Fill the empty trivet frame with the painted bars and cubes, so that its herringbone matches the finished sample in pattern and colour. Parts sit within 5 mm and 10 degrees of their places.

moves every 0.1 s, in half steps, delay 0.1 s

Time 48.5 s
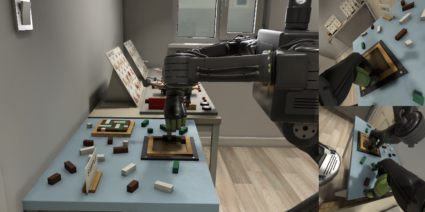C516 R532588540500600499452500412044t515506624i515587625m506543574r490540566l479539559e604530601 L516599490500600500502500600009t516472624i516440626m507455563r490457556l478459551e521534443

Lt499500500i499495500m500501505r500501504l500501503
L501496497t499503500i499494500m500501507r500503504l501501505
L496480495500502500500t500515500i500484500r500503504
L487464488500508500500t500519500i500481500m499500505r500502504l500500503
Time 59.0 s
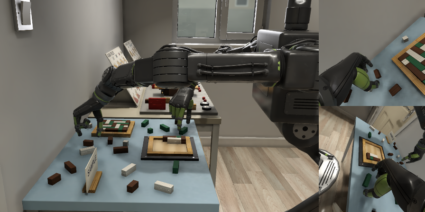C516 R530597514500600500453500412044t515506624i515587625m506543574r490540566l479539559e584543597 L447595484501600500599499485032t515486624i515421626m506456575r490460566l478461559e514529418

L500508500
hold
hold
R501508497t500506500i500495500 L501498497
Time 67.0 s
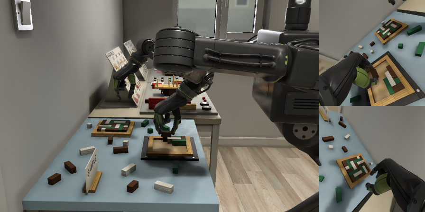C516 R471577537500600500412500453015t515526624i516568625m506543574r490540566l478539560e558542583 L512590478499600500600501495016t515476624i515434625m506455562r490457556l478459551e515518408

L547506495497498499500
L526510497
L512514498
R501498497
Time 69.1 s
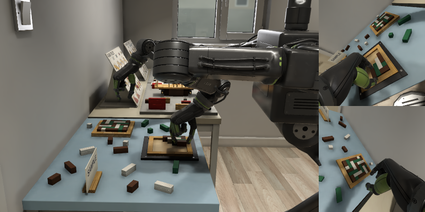C516 R471577537500600500412500453015t515526624i516568625m506543574r490540566l478539560e558542583 L526599479499600499600501497016t514475624i515433625m506455562r490457556l478459551e514525416

Lt500500501i500501500
Lt500502500i500498500
L501496497t500504500i500496500
Lt500504500i500496500
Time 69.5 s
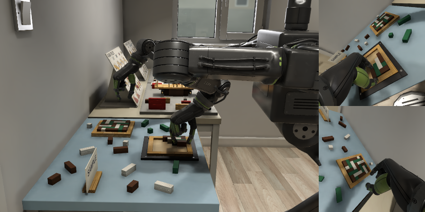C516 R471577537500600500412500453015t515526624i516568625m506543574r490540566l478539560e558542583 L526599479499600499600501497019t514477624i515431625m506455562r490457556l478459551e514525416

L501498497t500503500i500496500m500500501
Li500497500m500501505r500501502l501502503
R499498496 L501496497t501498500i501501500m500502507r500502506l501502506
R482506492500502500500 L499476496m500502508r500502504l500501504
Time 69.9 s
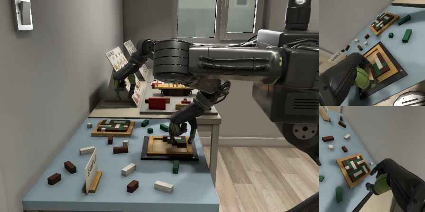C516 R471577537500600500412500453015t515526624i516568625m506543574r490540566l478539560e558542583 L526599479499600500600501496024t514480624i515427625m506456565r490457557l478460552e514524416

R462516484500508500500 L491450493i500502500m500500506r500502506l500500502
R438528476500532500500 L474428482502504499500m500499504r500501505l500500502
R421536470500558500500 L457418471502506499500m500500502
R417538467503570501500 L441422460500506500500m500500502r500500502
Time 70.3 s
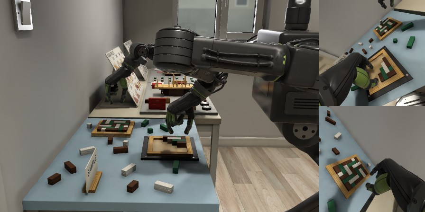C516 R460582534501600500405501468015t515526624i516568625m506543574r490540566l479539560e552544578 L522587476499600500600501495020t515478624i515429625m506457573r490460564l478460557e515518411

R422536469503574501500 L430436454500508500500r500500501l500500502
R428534473501570502500 L419458447500510500500r500500501
R433532476501562502500 L413480443500510500500
R446532481503548501500 L410494441500508500500l501500501
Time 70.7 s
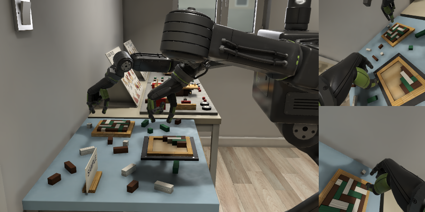C516 R444590527501600499402501518015t515526624i516568625m506543574r490540566l479539560e538546560 L505576466500600500599500488020t515478624i515429625m506457574r490460566l478461559e519509391

R463530486503534501500 L410498441500510500500
R483524494501520502500 L410498441501510502500
R495516498 L410498441501510502500
R501508502 L411498443500510500500
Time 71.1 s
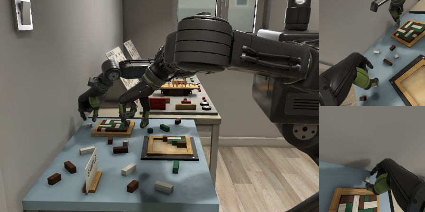C516 R437596524501600500408501539015t515526624i516568625m506543574r490540566l479539560e532546544 L488576455500600500598500482020t515478624i515429625m506457574r490460566l479461559e525511376

L409498444500510500500
L409498444501510502500
R504498500 L409498444501510502500
L411500443501510502500
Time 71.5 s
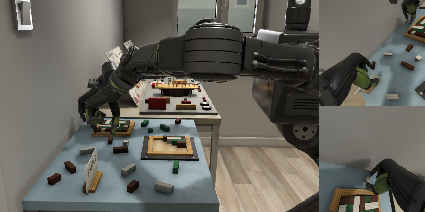C516 R436597525501600500408500539015t515526624i516568625m506543574r490540566l479539560e531546543 L465576441501600500597499474020t515478624i515429625m506457574r490460566l479461560e528514370

L413506445499510503500
L419526449499508503500
L428548454498508501500
L444560465498506501500
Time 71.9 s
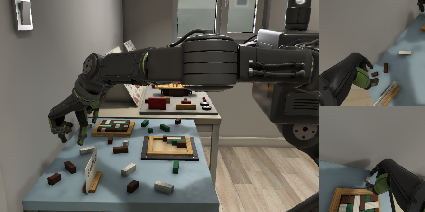C516 R437597525501600500408500539015t515526624i516568625m506543574r490540566l479539560e532546543 L446580429501600500595499468020t515478624i515429625m506457574r490460566l479461560e527519371

L459560475501506502500
L472554483
L483544487499502503500
L492532495
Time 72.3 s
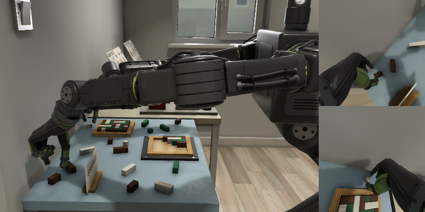C516 R436598525501600500408500539015t515526624i516568625m506543574r490540566l479539560e532546543 L438592424501600500593499464020t515478624i515429625m506457574r490460566l479461560e524527375

L497522499
hold
L503500501
hold
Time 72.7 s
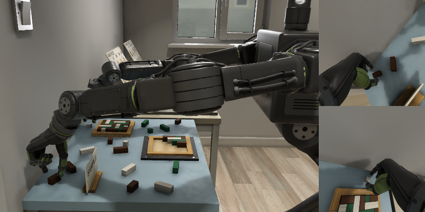C516 R437597525501600500408500539015t515526624i516568625m506543574r490540566l479539560e532546543 L436597423500600500593500464020t515478624i515429625m506457574r490460566l479461560e523531377

hold
hold
hold
L503496503
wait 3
R500508500500492500500
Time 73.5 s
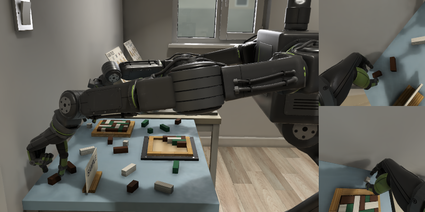C516 R437597525501600500408500539015t515526624i516568625m506543574r490540566l479539560e532546543 L436597424500600500593500464020t515478624i515429625m506457574r490460566l479461560e523530377

R498518501500486500500
R500518500500488500500
R502512499
R502504499
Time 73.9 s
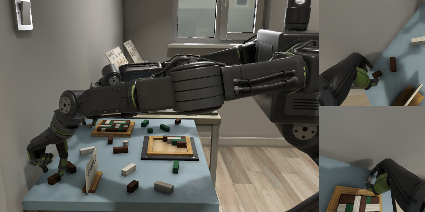C516 R436601524501600500405501532015t515526624i516568625m506543574r490540566l479539560e532548543 L436597424500600500593500464020t515478624i515429625m506457574r490460566l479461560e523530377

R503500501
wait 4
R503496503
hold
hold
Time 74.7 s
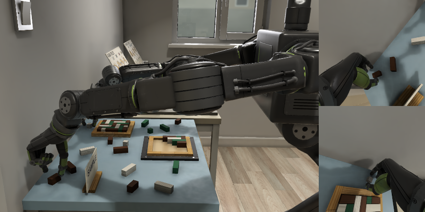C516 R436602525501600500405501532015t515526624i516568625m506543574r490540566l479539560e532548543 L436597424500600500593500464020t515478624i515429625m506457574r490460566l479461560e523530377

hold
Rt500504500i500495500
hold
Rt500504500i500495500
Rt500504500i500495500
Ri500495500
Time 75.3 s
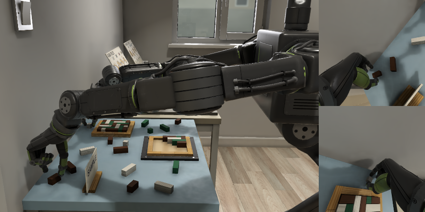C516 R436601525501600500405501532009t515529624i516564626m506543574r490540566l479539560e532548543 L436597424500600500593500464020t515478624i515429625m506457574r490460566l479461560e523530377

Rt499503500i500494500
Rt500503500i501494500
Rt500502500i500496499
Rt501507498i501493497m500500498r500500498l500500498
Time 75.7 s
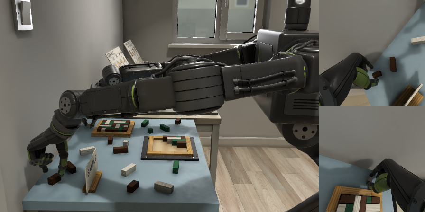C516 R436601525501600500405501532005t515531624i515560626m506543574r490540566l479539560e532548543 L436597424500600500593500464020t515478624i515429625m506457574r490460566l479461560e523530377

Rt502512496i502490495m500500497r500500497l501500497
R504496500i502490496m500500497
R509478497t502512497i502489497m500500497r500500497l501501497
R519458493t501511497m500500497r500500497
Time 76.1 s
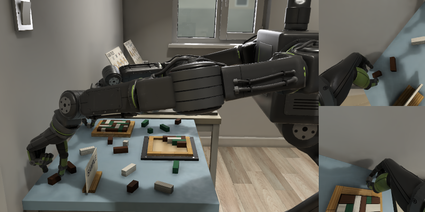C516 R436601525501600500405501532003t515533624i516558625m506543572r490540564l479539557e532548543 L436597424500600500593500464020t515478624i515429625m506457574r490460566l479461560e523530377

R541446478499498503500m500500497l501500498e513486546
R567448462500494500500m500500497r500500497l500500498
R585458454499490498500
R590468450499490498500i501488496m500500497r500500497l500500498
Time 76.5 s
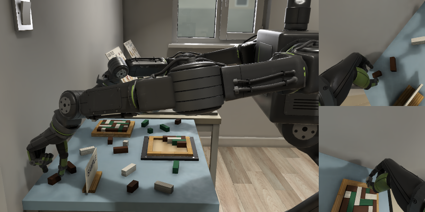C516 R444592520500600501405500530003t515533624i516559626m506544568r490540561l479539555e535546553 L436597424500600500593500464020t515478624i515429625m506457574r490460566l479461560e523530377

R593480446499490498500
R595490446499488498500m500500497r500501498l500501498
R595496446499486498500e517510523
R593500446499486498500e512506515 Le496496506
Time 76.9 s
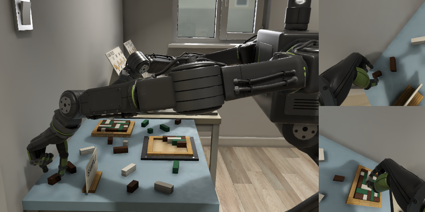C516 R461587510500600500403500524003t515533624i516558626m507544566r491540558l479540553e540549561 L436597424500600500593500464020t515478624i515429625m506457574r490460566l479461560e523531377

R593500446499488498500m500501498r499501499l500501499e509512507
R594500444499488498500e504512500
R596500443499486498500
R594500444499486498500r500502499
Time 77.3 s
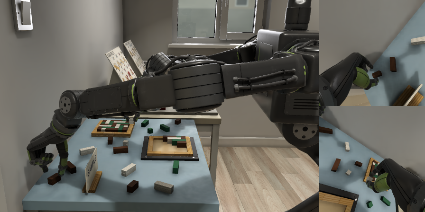C516 R481587499500600500401500514004t515533624i516558626m507544563r490541557l478541551e542551563 L436597424500600500593500464020t515478624i515429625m506457574r490460566l479461560e523530377

R594502444501488497500
R593502446501488497500
R591502447500488500500e488514468
R588508448500490500500e486516462
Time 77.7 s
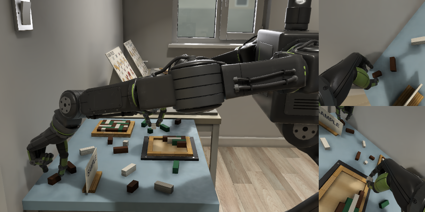C516 R502587487500600500400500505004t515533624i516558626m507545563r490543556l478541551e541554560 L436597424500600500593500464020t515478624i515429625m506457574r490460566l479461560e523530377

R580512456499492498500e488518462
R569512462499494498500e486508462
R557514468500494500500e484494468
R542514476e483484477
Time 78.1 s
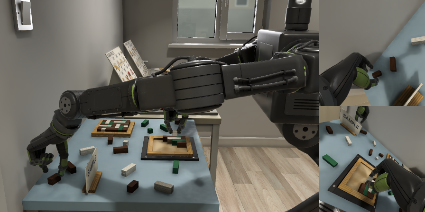C516 R519589477500600500400500498004t515533624i516558626m507545563r490543556l478541551e538557552 L436597424500600500593500464020t515478624i515429625m506457574r490460566l479461560e523530377

R525516487e489486487
R511516496e495490498
Re498494501
R501502502
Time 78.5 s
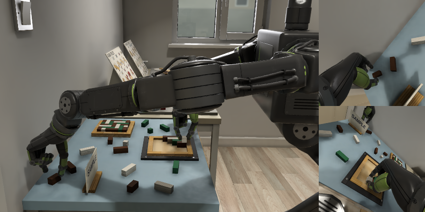C516 R527593472500600500400500496004t515533624i516558626m507545563r490543556l478541551e536555548 L436597423500600500593500464020t515478624i515429625m506457574r490460566l479461560e523530377

hold
hold
R501508502 L503504503
R498520501 L503512503500496500500
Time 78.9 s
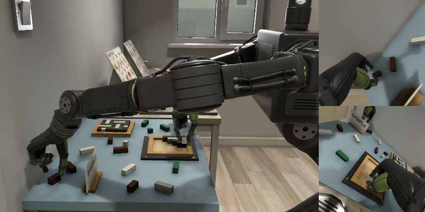C516 R527594472500600500400500496004t515533624i516558626m507545563r490543556l478541551e536554548 L436597424500600500593500464020t515478624i515429625m506457574r490460566l479461560e523530377

R501522502 L503516503
R503516503 L503512501
R507510506 L503508501
R508504510 L503504501
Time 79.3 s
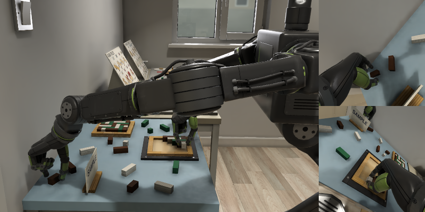C516 R527598472500600500400500496004t515533624i516558626m507545563r490543556l478541551e537557549 L437600424500600500594500466020t515478624i515429625m506457574r490460566l479461560e522531378

R507500508
R504498505
hold
hold
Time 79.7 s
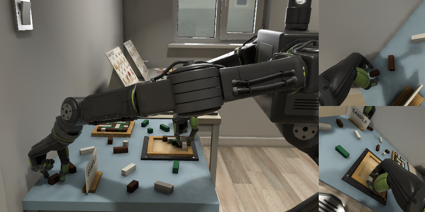C516 R528599474500600500400500496004t515533624i516558626m507545563r490543556l478541551e538557550 L437601424500600500594500466020t515478624i515429625m506457574r490460566l479461560e522532378

Rt501508498i501491497 Lt500495500i500505500
Rt500503499i500497499
Rt500499500i500501500 Lt500495500i500505500
Rt500497500i500503500 Lt500495500i500505500
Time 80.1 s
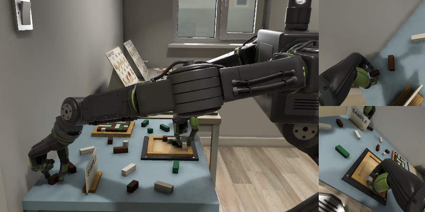C516 R528599474500600500400500496005t516532624i516559626m507545563r490543556l478541551e538557550 L437601424500600500594500466014t515474624i515433625m506457574r490460566l479461560e522532378

R500498500t500495500i500505500 Lt500496500i500505500
Rt500494500i499508499m500499505r500498504l500500503 Lt500496500i501505500
Rt499497500i499506499m500499504r500499504l500499503 Lt500496500i501505500
Ri500502500m500499508r500498507l501498506 Lt500496500i501505500
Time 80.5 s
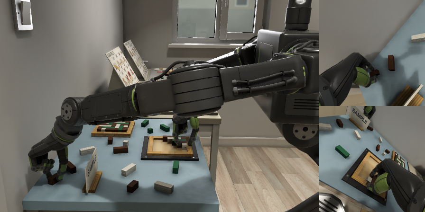C516 R528599473500600500400500496013t515527624i515566625m507544565r490542558l478541552e538557550 L437601424500600500594500466007t515469624i516438625m506457574r490460566l479461560e522532378

Rt500501500r500500504l500499504 Lt500495500i500505500
Ri500499500r500500503l500500503 Lt500497499i500503499
R503498501m500500502r500500502l500500502 Lt501493497i501507497m500500498r500500498l500500499
Rm500500502r500500502 Lt501489496i502511496m500500497r500500497l500500497
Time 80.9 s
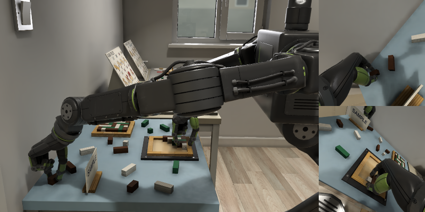C516 R528599473500600500400500496013t515527624i515567625m507543571r490541563l478540557e538557550 L437601424500600500594500466004t515468625i516440626m506457574r490460566l479461560e522532378

R503494501t500498500i500502500m500500502 L503494501m500500497
R500480506m499500502r500500502l501500501 L505474502m500500497r500500497l501500497
R494466517500502500500r500499501 L510448505m500500497r500500497l501499498
R475470548500506500500r500499501 L522422513500496500500m500500497l501499498
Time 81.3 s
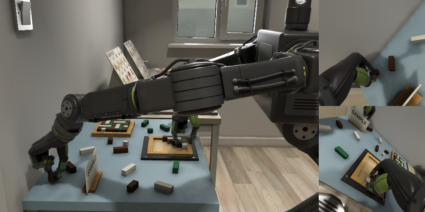C516 R527597474500600500400500496015t515526624i515568625m507543573r490541565l478540559e537556550 L437600424500600500594500466003t515467624i516441625m507457571r490460563l479461557e523531377

R460482577500510500500l500499501e529470579 L537408520500494500500m500500497r500500497l500500498
R452492590500514500500e539470588 L551406528500492500500
R448496591500516500500 L562416530499490498500m500500497r500499497l500500498
R448498591500516500500 L577440536499490498500
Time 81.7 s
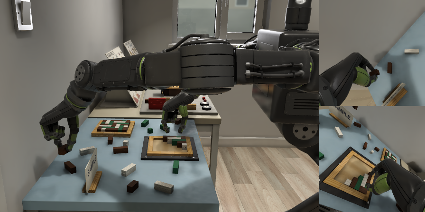C516 R518593490500600500400500504015t515525624i515568625m506543574r490540566l479539560e543550564 L445579428500600500596500470003t515467624i516441625m507457567r490460559l479460554e526520372

R449498591500516500500 L588464542502490499500m500500497r500499498l500499498
R449498591500518500500 L596484546502488499500e513474489
R450498591500518500500 L598494547499488498500m500499498r499499498
R452498588501516502500e541482540 L599498549499488498500
